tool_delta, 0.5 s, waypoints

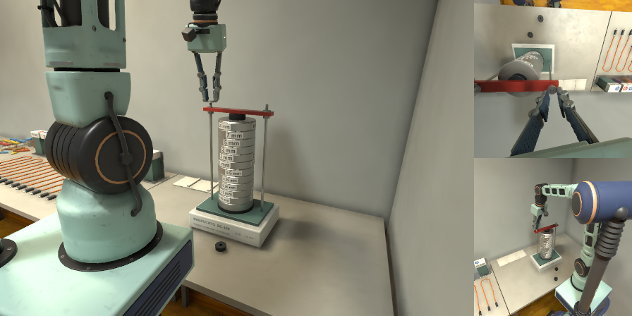R -77 55 783, 3 97 22, -99 -1 17, 19. Base. Camera 465, 0 31 95, 100 -2 0

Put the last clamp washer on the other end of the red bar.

R503500512500500500490
